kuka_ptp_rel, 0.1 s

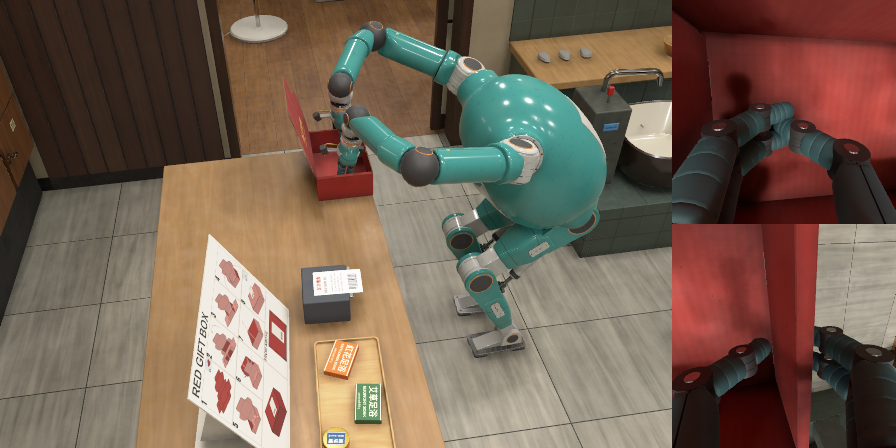R joints 143 58 -91 97 105 -98 158, 532 -142 35, -1 -23 -97, -1 -97 23, 21, tips 0 -20 145, 12 18 146, -12 17 145. L joints 140 56 -89 102 -83 74 -15, 559 34 17, 21 -13 -97, -4 -99 12, 0, tips 0 0 142, 12 0 144, -12 3 142. Torso joints 234. Base. Camera 741 1617 1218, -8 -75 -65, -99 14 -4

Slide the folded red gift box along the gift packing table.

R: PTP_REL {A1 -0.36, A2 2.36, A3 0.46, A4 0.89, A5 1.36, A6 2.80, A7 -1.29}
R: GRIP(23.7)
L: PTP_REL {A1 -0.07, A2 -0.02, A3 -0.05, A4 0.02, A5 -0.06, A6 -0.07, A7 0.03}
L: GRIP(0.1)
